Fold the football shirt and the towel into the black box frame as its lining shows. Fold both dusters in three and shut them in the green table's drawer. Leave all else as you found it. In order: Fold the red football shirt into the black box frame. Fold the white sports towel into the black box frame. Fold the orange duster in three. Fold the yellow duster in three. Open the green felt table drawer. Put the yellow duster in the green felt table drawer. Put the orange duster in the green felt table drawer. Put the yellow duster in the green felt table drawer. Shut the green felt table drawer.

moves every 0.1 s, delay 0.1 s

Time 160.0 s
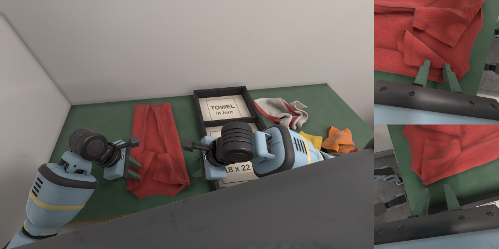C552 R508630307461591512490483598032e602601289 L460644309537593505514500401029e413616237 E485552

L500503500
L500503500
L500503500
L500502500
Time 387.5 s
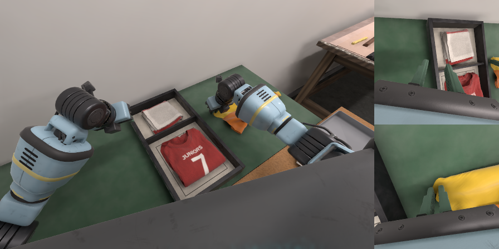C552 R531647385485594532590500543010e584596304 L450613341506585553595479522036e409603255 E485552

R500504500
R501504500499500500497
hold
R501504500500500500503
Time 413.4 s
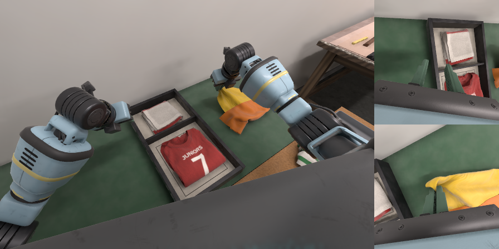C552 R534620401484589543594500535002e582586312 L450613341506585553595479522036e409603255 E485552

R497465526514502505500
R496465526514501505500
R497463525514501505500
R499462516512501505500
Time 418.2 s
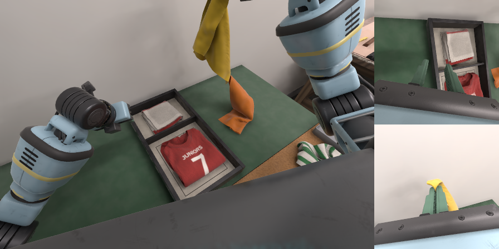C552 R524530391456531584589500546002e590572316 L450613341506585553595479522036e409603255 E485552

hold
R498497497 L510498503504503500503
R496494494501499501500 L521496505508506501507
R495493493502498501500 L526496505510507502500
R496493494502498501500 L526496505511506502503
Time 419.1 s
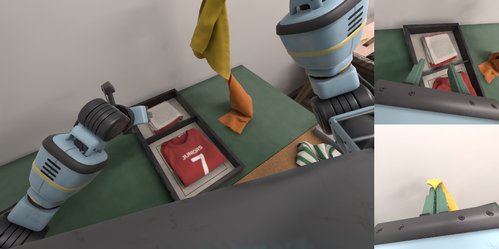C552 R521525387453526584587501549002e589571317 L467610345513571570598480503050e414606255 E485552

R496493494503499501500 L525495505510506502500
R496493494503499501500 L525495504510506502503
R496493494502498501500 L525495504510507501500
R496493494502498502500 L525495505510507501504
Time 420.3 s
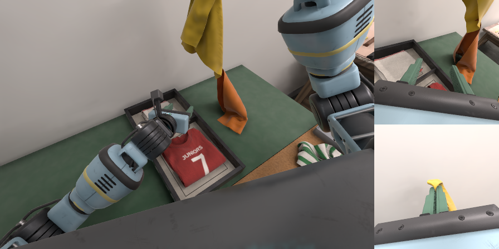C552 R516516379448516584585500553002e587570318 L501606352530538587595492470063e427609257 E485552

R496493494502499501500 L524503506507505501500
R496493494503499501500 L525502506508505501500
R496493494 L525502506508505501500
R496494495502499501500 L524502506507504501500
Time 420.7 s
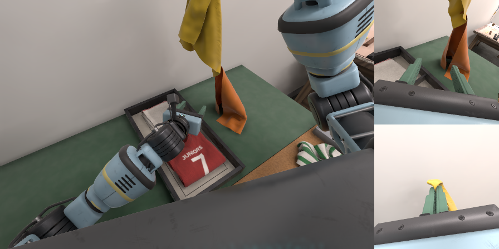C552 R514513376446512583584500554002e586570318 L512607355536528589593497463063e434609258 E485552

R498495496 L515501503504503501500
hold
hold
hold
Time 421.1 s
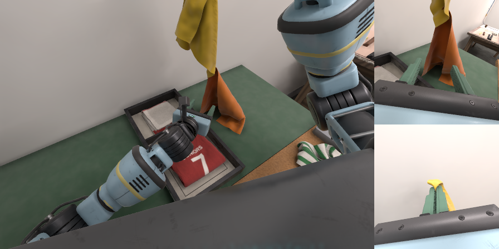C552 R513511375445511583583500555002e586570318 L517608356539524589591500459063e436609259 E485552

hold
hold
hold
hold
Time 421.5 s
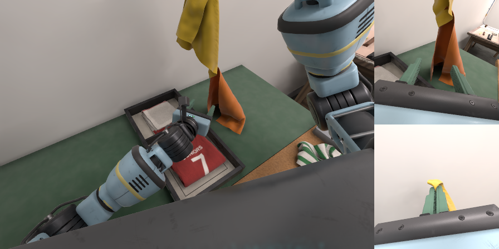C552 R513512375445511583583500555002e586570318 L517608356539524589591500459063e436609259 E485552

hold
hold
hold
hold
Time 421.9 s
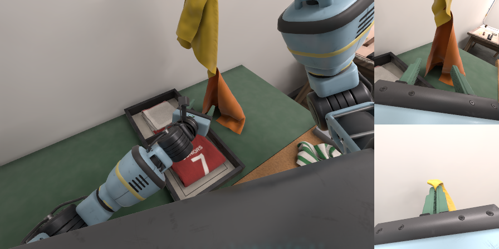C552 R513512375445511583584500555002e586570318 L517608356539524589591500459063e436609259 E485552

hold
hold
hold
hold
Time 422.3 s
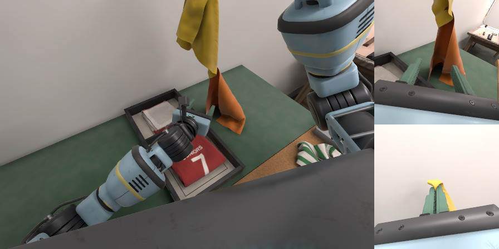C552 R513512375445511583584500555002e586570318 L517608356539524589591500459063e436609259 E485552

hold
hold
hold
hold
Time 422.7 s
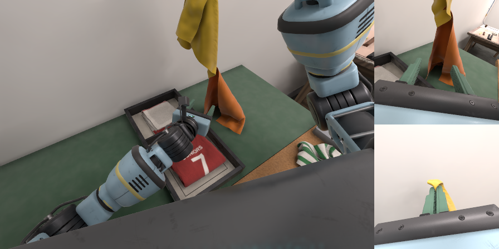C552 R513512375445511583584500555002e586570318 L517608356539524589591500459063e436609259 E485552

hold
hold
hold
hold
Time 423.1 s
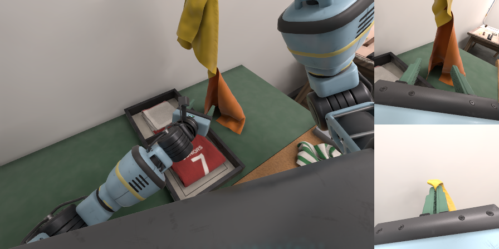C552 R513512375445511583584500555002e586570318 L517608356539524589591500459063e436609259 E485552

hold
hold
hold
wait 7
L505497511500500500509
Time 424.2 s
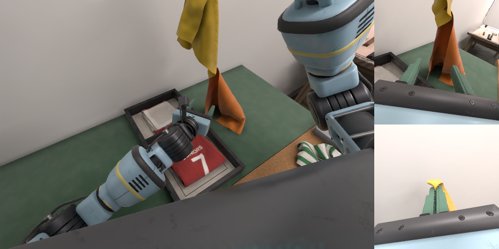C552 R513512375445511583584500555002e586570318 L517608356539524589591500459063e436609259 E485552

L510494521500500500517
L512491525
L511493524
R499500500 L510495522
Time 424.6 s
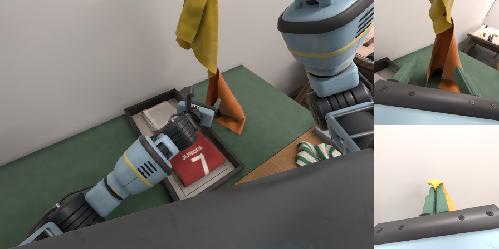C552 R513512375445511583584500555002e586570318 L521605366539524589591500459080e443604265 E485552

L509498520
L509500520e513486513
L510500520
L510500519
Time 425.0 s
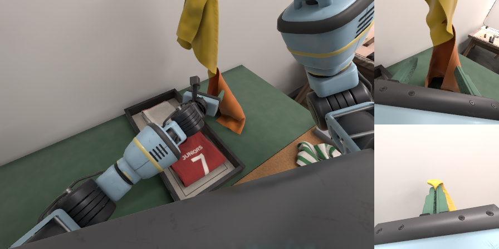C552 R513512375445511583584500555002e586570318 L525604375539525589591500459080e450598271 E485552

L509499517
L505500511
hold
hold
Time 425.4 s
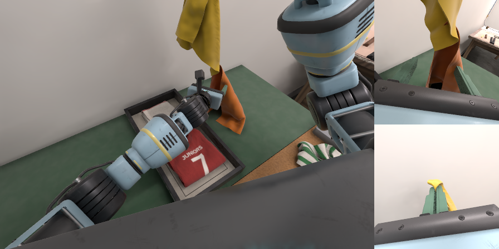C552 R513511375445511583583500555002e586569318 L528604380539524589591500459080e454594274 E485552

L499500499500500500484
hold
L500500500
hold
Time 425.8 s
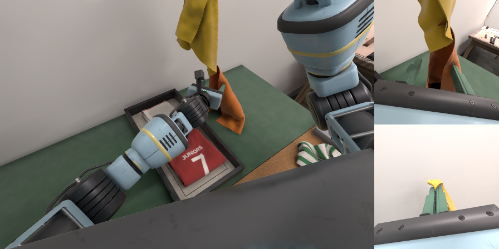C552 R513511375445511583583500555002e586570318 L528604379539524589591500459064e454594274 E485552

L500500500500500500484
hold
hold
hold
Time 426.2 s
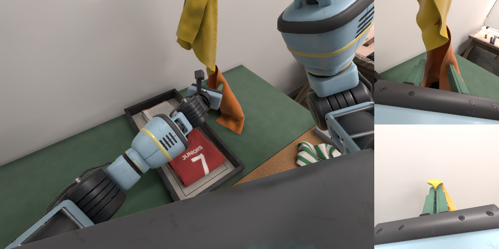C552 R513511375445511583584500555002e586570318 L528604379539524589591500459048e454594274 E485552

hold
hold
hold
hold
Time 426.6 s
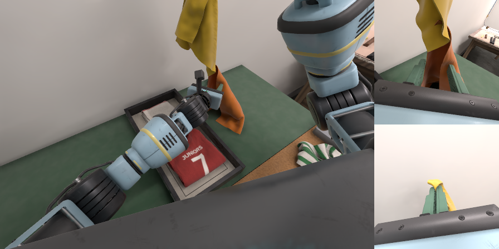C552 R513511375445511583584500555002e586570318 L528604379539524589591500459048e454594273 E485552

hold
hold
hold
hold
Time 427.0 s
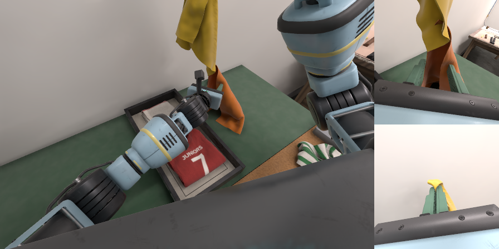C552 R513511375445511583584500555002e586570318 L528604379539525589591500459048e454594273 E485552

hold
hold
hold
hold
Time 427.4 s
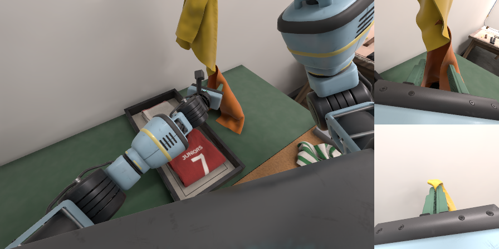C552 R513511375445511583584500555002e586570318 L528604379539524589591500459048e454594273 E485552

hold
hold
hold
hold
hold
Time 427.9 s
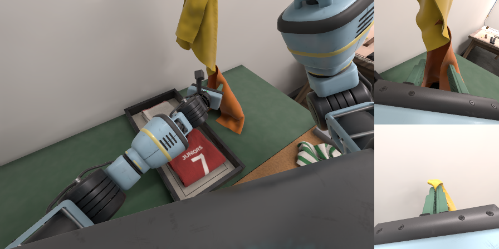C552 R513511375445511583584500555002e586570318 L528604379539524589591500459048e454594273 E485552

hold
hold
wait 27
L500500500500500500490
L500500500500500500490
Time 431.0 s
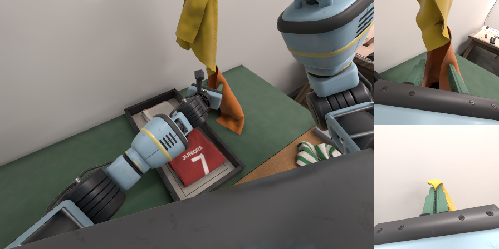C552 R513511375445511583584500555002e586570318 L528604379539524589591500459048e454594273 E485552

L500500500500500500490
L500500500500500500493
hold
hold
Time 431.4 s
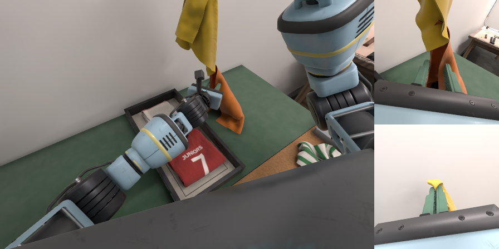C552 R513511375445511583584500555002e586570318 L528604379539524589591500459031e454594273 E485552

L500500500500500500490
L500500500500500500490
L500500500500500500494
hold
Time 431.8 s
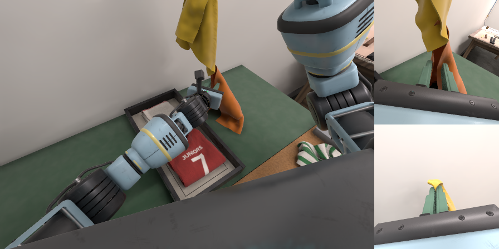C552 R513511375445511583584500555002e586570318 L528604379539524589591500459015e454594273 E485552

hold
hold
L500500500500500500493
L500500500500500500493
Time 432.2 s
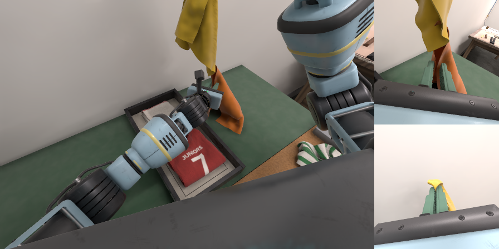C552 R513511375445511583584500555002e586570318 L528604379539524589591500459006e454594273 E485552

L500500500500500500495
hold
hold
hold
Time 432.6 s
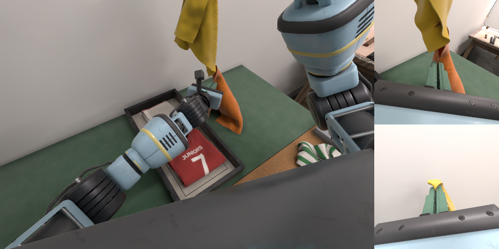C552 R513511375445511583584500555002e586570318 L528604379539524589591500459003e454594273 E485552

hold
hold
hold
hold
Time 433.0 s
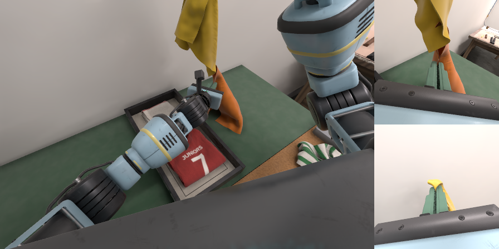C552 R513511375445511583584500555002e586570318 L528604379539524589591500459003e454594273 E485552

hold
hold
hold
R500498500
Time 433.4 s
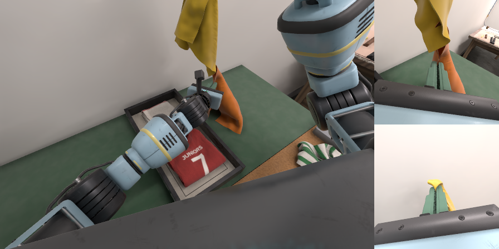C552 R513511375445511583584500555002e586570318 L528604379539524589591500459003e454594273 E485552

R500496500
R499494499
R499494499
R499494499
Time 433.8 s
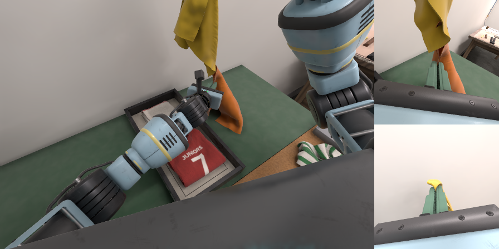C552 R513509375445511583584500555002e585568319 L528604379539524589591500459003e454594273 E485552

R499494499
R499494500
R499494500
R499494500
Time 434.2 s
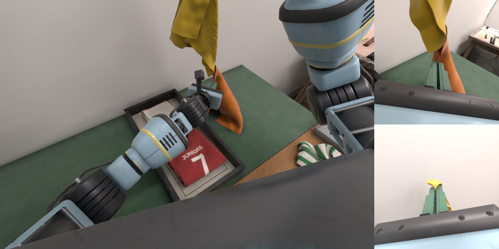C552 R512507375445511583583500555002e584566320 L528604379539524589591500459003e454594273 E485552

R499494499
R499494499
R500494499
R500494500
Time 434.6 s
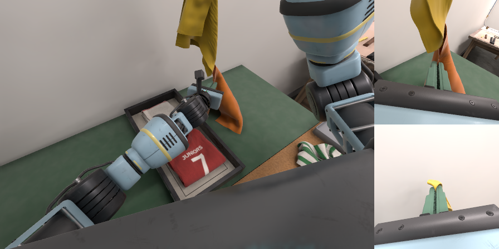C552 R512505374445511583584500555002e583564321 L528604379539524589591500459003e454594273 E485552

R499493500
R499494499
R499494499
R499494500
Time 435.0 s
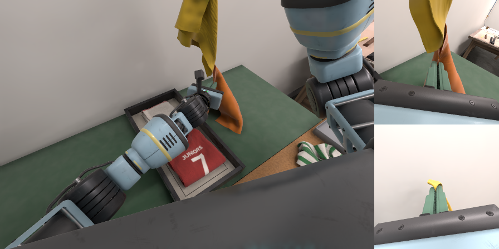C552 R512502374445511583584500555002e582562321 L528604379539524589591500459003e454594273 E485552

R499493500
R499493499
R499493499
R499493499
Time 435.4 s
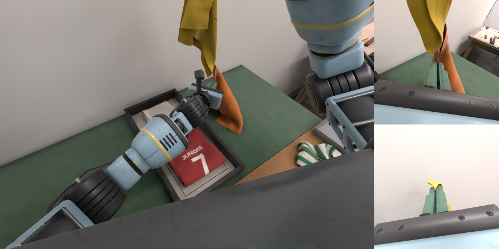C552 R511500374445511583584500555002e581560322 L528604379539524589591500459003e454594273 E485552

R499493499
R499493499
R499493500
R500493500
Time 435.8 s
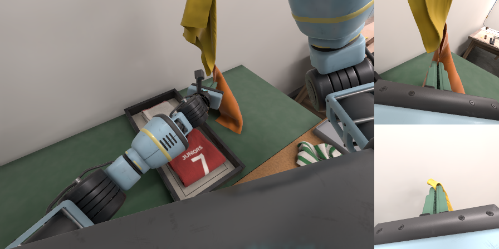C552 R511497374445511583584500555002e580558323 L528604379539524589591500459003e454594273 E485552

R500493499
R499493499
R499493499
R499492499
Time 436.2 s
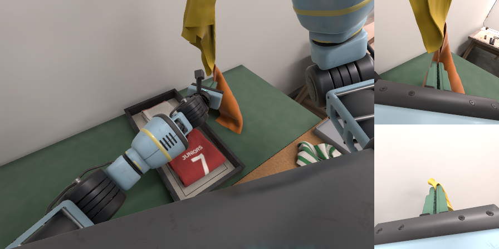C552 R511495374445512583584500555002e579556323 L528603379540524589591500459003e454594273 E485552

R499492499
R499492499
R499492499
hold
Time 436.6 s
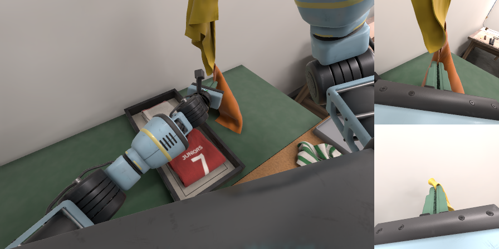C552 R511493373446512583584500555002e578554324 L528603379540523589591500459003e454594273 E485552

hold
R500497500
hold
hold
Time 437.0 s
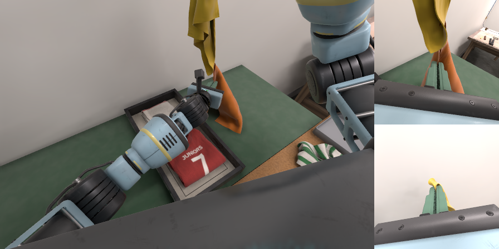C552 R511492373446512583584500555002e578553324 L528603379540523589591500459003e454594273 E485552

hold
hold
hold
hold
hold
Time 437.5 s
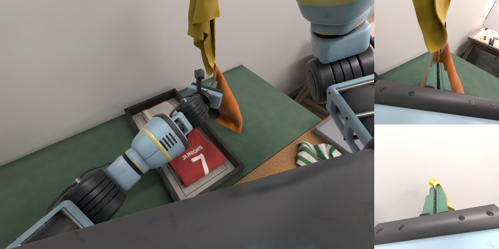C552 R511492373446512583584500555002e578553324 L528603379540523589591500459003e454594273 E485552

hold
hold
hold
hold
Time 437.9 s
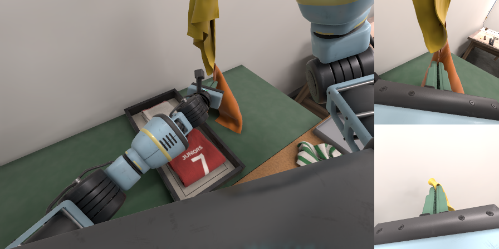C552 R511492373446512583584500555002e578553324 L528603379540523589591500459003e454594273 E485552

hold
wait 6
R500497500
R499494499
R499492499
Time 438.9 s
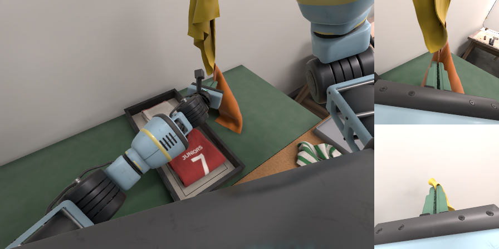C552 R511492373446512583584500555002e578553324 L528603379540523589591500459003e454594273 E485552

R498492499
R498492499
R499491499
R499491499
